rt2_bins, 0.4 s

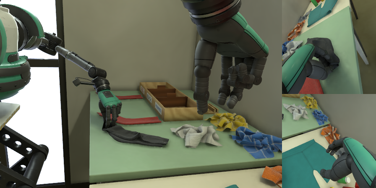R 503 -380 278, -1 1 -100, 89 45 0, 49, tips 15 15 125, 23 79 126, 6 79 126, -10 40 66, -22 39 59. L 377 166 17, 3 -8 -100, -41 91 -8, 0, tips 17 -44 122, 24 -57 125, 5 -55 124, -10 -43 56, -22 -42 51. Base. Camera 312 -685 377, 22 94 -26, 98 -21 4

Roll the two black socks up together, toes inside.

0 128 128 128 128 128 128 124 128 128 128 128 128 128 128 128 128 128 128 128 128 128 128 130 126 135 160 144 131 255 128 127 128 128 128 128 128 129 127 128 128 128 128 128 128 128 128 128
